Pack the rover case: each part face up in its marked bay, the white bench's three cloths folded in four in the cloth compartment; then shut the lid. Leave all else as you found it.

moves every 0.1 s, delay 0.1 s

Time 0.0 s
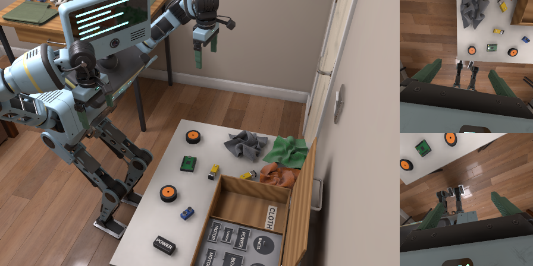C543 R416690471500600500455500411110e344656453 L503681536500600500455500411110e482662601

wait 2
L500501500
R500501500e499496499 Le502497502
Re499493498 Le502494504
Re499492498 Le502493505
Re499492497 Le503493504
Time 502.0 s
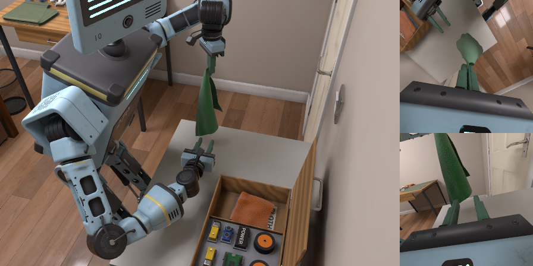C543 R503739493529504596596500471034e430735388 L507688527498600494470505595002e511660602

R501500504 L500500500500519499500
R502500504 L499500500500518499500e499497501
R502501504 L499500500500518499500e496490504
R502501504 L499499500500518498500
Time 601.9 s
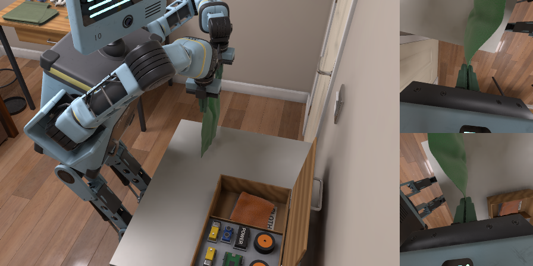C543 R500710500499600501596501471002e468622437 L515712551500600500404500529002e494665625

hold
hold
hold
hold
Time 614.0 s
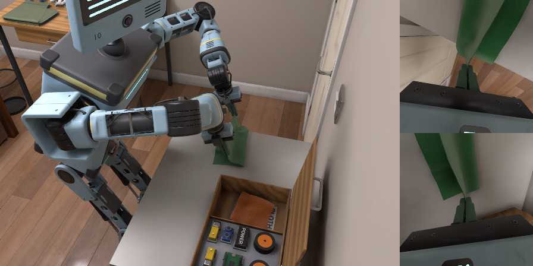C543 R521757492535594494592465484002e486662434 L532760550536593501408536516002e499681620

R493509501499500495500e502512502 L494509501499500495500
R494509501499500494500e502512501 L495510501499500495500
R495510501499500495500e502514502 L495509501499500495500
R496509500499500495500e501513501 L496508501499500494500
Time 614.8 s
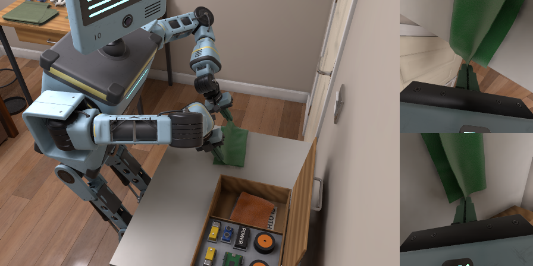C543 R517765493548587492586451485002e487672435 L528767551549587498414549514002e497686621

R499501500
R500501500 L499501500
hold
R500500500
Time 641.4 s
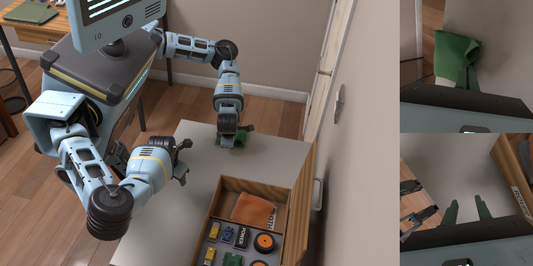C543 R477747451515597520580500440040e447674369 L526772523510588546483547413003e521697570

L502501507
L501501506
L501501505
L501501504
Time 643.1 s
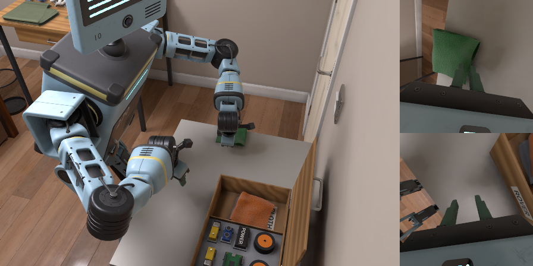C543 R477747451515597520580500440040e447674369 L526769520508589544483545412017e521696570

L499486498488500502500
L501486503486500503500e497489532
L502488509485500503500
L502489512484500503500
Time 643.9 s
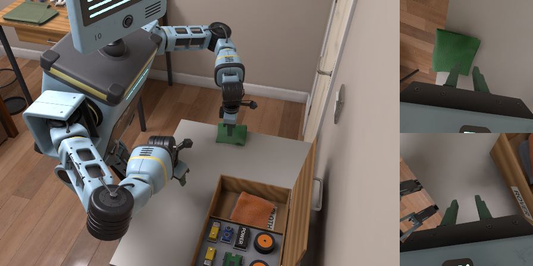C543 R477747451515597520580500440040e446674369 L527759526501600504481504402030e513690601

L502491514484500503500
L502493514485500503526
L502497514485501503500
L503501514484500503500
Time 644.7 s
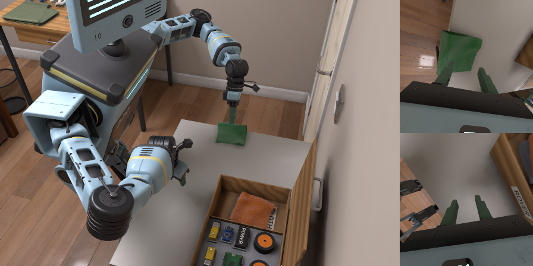C543 R477747451515597520580500440040e446674369 L529756538491590457483456412056e492688626

L503503515485500503500
L503503514484500503500
L503503515484500502500
L503502515485500502500
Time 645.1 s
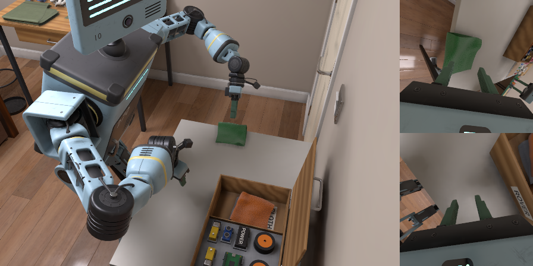C543 R477747451515597520580500440040e446674369 L530757544487576437486435425056e485689631

L503502515485500503500
L502504514484501503508
L502506512484501503500
L502509510484500503500e503509496
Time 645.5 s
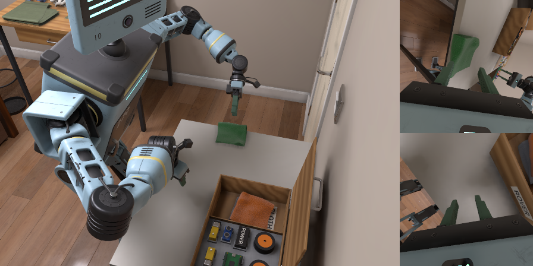C543 R477747451515597520580500440040e446674369 L532759551484559421489419442064e483691632

L502511509484500503500e504513494
L502512508485500502500e504520492
L501514508485500503500e503527490
L502514508484500503500e501532487
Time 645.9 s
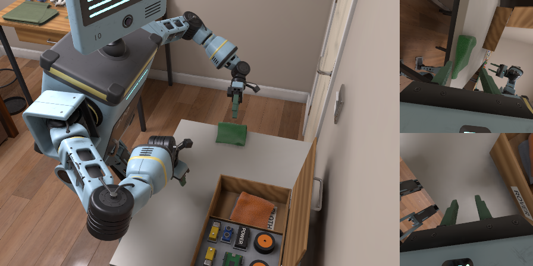C543 R477747451515597520580500440040e446674369 L532764555482537409493407463064e485700628

L502515508484500503500e498538484
L502515508485500502500e497540481
L501516505485500503500e500539476
L500516502486500503500e503535472
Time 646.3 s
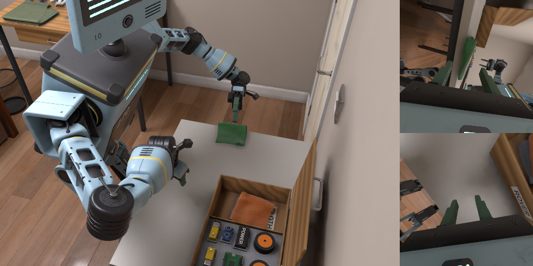C543 R477747451515597520580500440040e447674369 L533770559481514403497401486064e484717619

L500513499490500502500e503527476
L500509498494500501500e502517483
L499505499e500510490
L499502499499500500500e499505496
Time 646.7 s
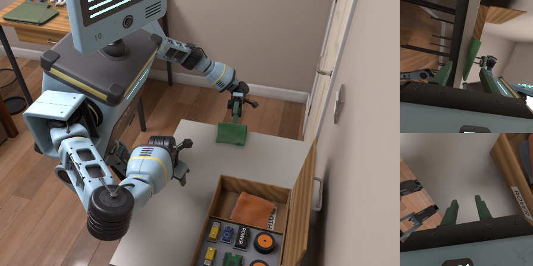C543 R477747451515597520580500440040e446674369 L533775559481500402500400500064e485725611

hold
hold
hold
hold
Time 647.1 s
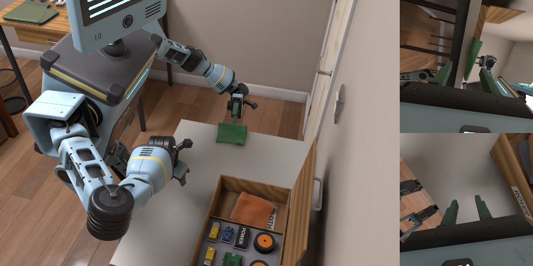C543 R477747451515597520580500440040e447674369 L533775559481499402500400501064e485726611

L500499497500500500497
L499498493
L498497487501500500500e493503503
L497496483501500500497e490506503
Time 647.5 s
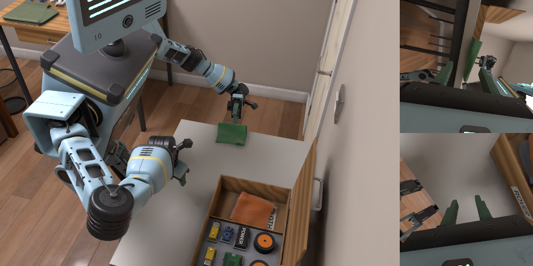C543 R477747451515597520580500440040e446674369 L533775556481500402500400500061e483726612

L497497483e492506501
L497498484e493507499
L498499487e495506498
L498500489e496505498
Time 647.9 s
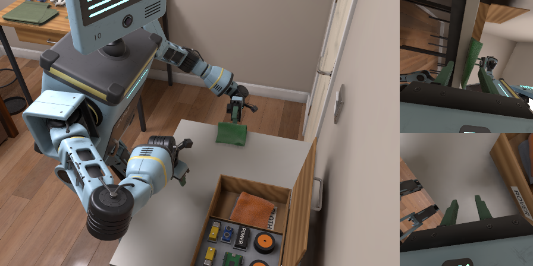C543 R477747451515597520580500440040e446673369 L531774549481500402500400500058e480729612

L499500492e497505498
L499500496e497505498
L499500498e498504498
Le498503498
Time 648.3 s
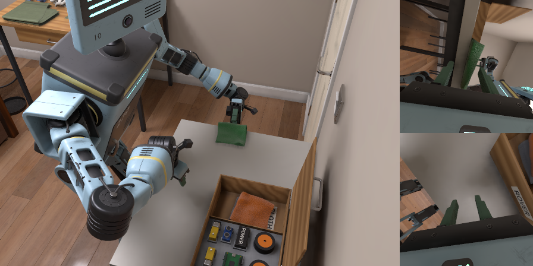C543 R477747451515597520580500440040e446673369 L531774546481500402500400500058e478731611

hold
hold
L500500500500501501482
L500500500500501501468e499504498
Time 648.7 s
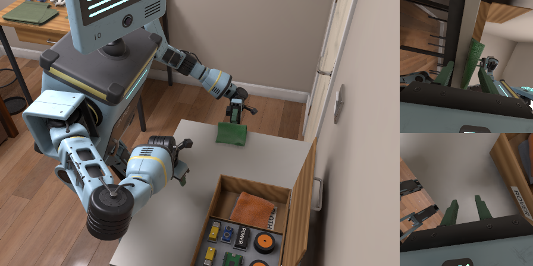C543 R477747451515597520580500440040e446673369 L531774546481500402500400500058e478731611

Le497505498
hold
L500499500
L500500500500500500488
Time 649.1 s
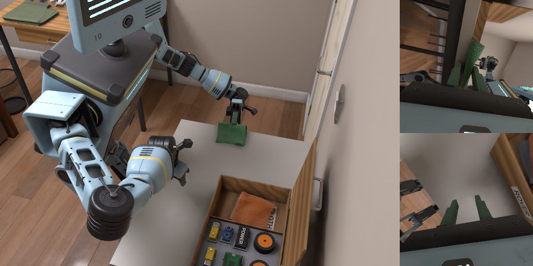C543 R477747451515597520580500440040e447674369 L531774546480500402501400500026e478732610

Le497503498
L500499500500500500493
L499500500500500500493
L500499500500500500495e497504498
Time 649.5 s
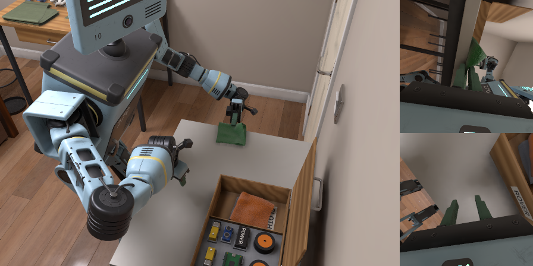C543 R477747451515597520580500440040e447674369 L531773546480500402501400500009e477733610

L500500500500500500495
hold
hold
hold
hold
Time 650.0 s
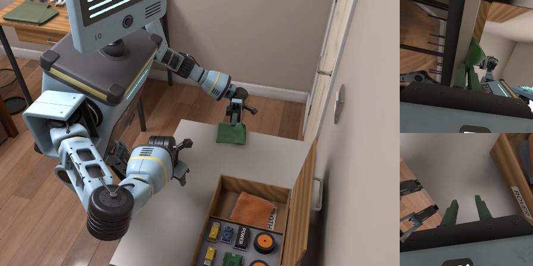C543 R477747451515597520580500440040e447674369 L531773546480500402501400500008e476734609

L500499500
L500497500501500499500
L500495500
L500493500502500499500
L500490499503500499500
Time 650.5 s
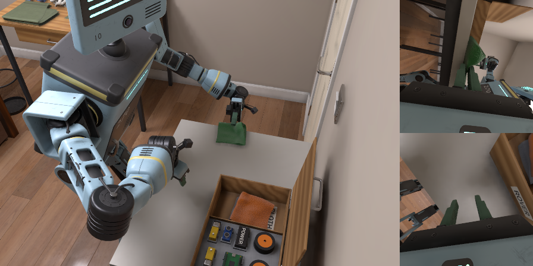C543 R477747451515597520580500440040e447674369 L531771546480502402499400498008e475733611

L500487498505500499500
L499484497507500499500
L499481496508501498500
L499480495508501498500
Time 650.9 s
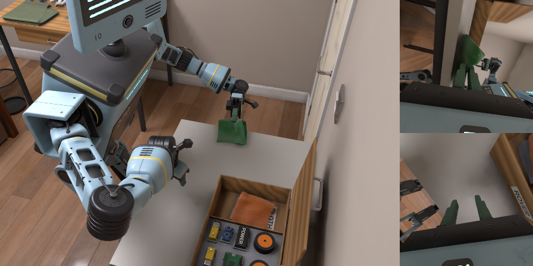C543 R477747451515597520580500440040e447674369 L530764544480513403497401488008e474727618

L499479494508501498500
L498478493509501498500
L498478491509501498500
L497477488509501498500
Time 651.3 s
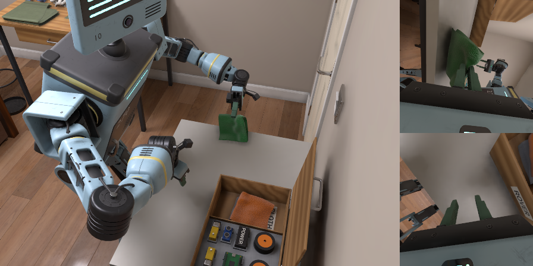C543 R477747451515597520580500440040e447674369 L530755541479526406494404474008e474719624

L497476486509501498500e508478509
L497475485510501498500
L497475484510501498500
L497476485509501498500
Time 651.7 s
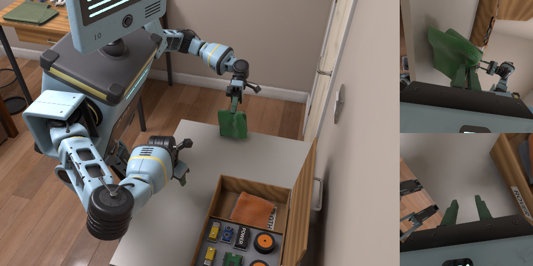C543 R477747451515597520580500440040e447673369 L528744534478541411490409460008e478710627

L498478487508501498500
L498484491506501499500
L498490494503501499500
L499496497
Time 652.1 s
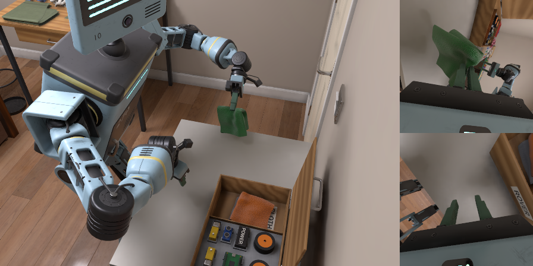C543 R477747451515597520580500440040e447674369 L527737530478550416487413452007e482707627

hold
L500500500500500500500
hold
hold
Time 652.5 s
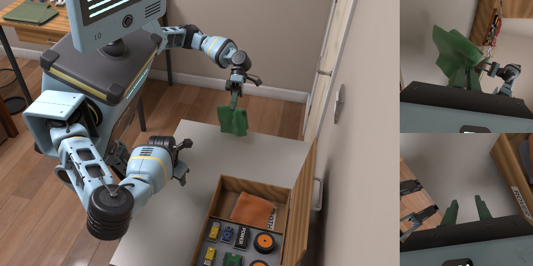C543 R477747451515597520580500440040e447673369 L527737530478550416487413452007e482707627

hold
hold
hold
hold
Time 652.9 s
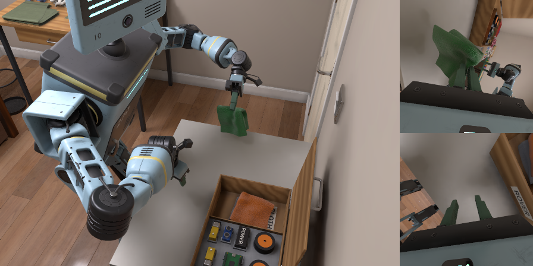C543 R477747451515597520580500440040e446673369 L527737530478550416487413452007e482707627

hold
hold
hold
hold
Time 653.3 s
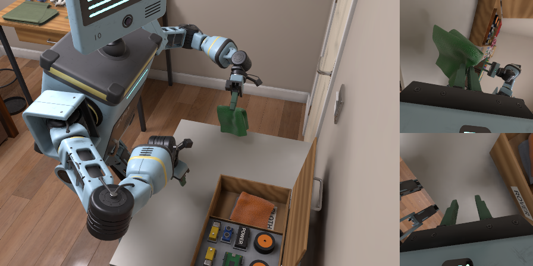C543 R477747451515597520580500440040e446673369 L527737530478550416487413452007e482707627

L500497495501500500500
L500493489
L500489480502501500500
L500486474502501499500
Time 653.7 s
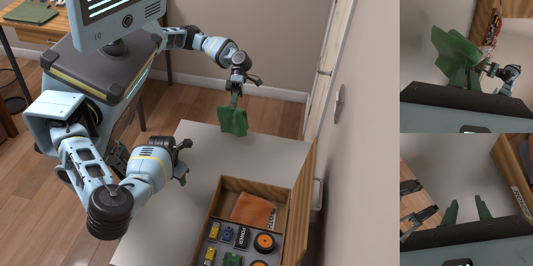C543 R477747451515597520580500440040e447673369 L527734525478551417487414450007e485708624

L500483470502501499500
L500481468503501499500
L500481467503501499500
L500482467503501499500
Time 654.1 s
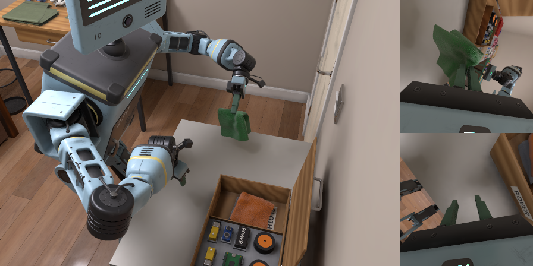C543 R477747451515597520580500440040e447673369 L527726511477555420485417447007e494710615

L501484468502499500500
L502487469502495500500
L504491471502491500500
L505495472501488500500
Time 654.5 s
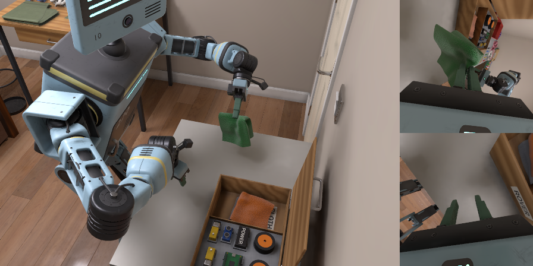C543 R477747451515597520580500440040e447673369 L528721497483558421488419443007e502711605

L506498472501485500500
L507498473501484500500
L507498473500484500500e510499484
L506499473500484500500e510501481
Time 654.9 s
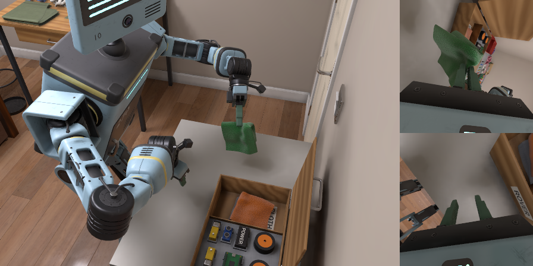C543 R477747451515597520580500440040e447674369 L531720485501560420502420440007e506711598

L506498474501484500500
L506498474501484500500
L507498474501484500500
L507499474501484500500
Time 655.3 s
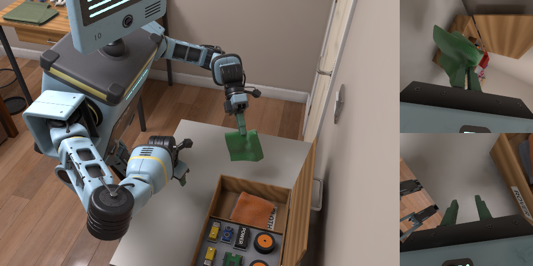C543 R477747451515597520580500440040e447674369 L534719473520561423516421441007e511714586

L507498474501484500500
L507499475501484500500
L508499475501484500500
L508500475501484500500
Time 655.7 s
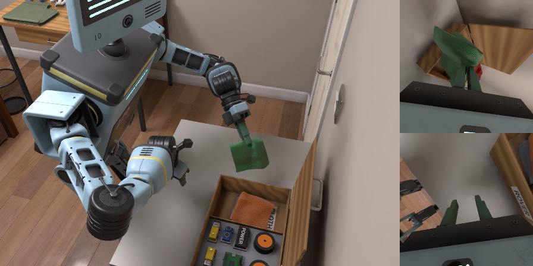C543 R477747451515597520580500440040e447674369 L537719461538562432530422446007e513716569

L508501476500484500500
L508502477500485500500e500499464
L508502477500485500500e500496463
L509501477500484500500
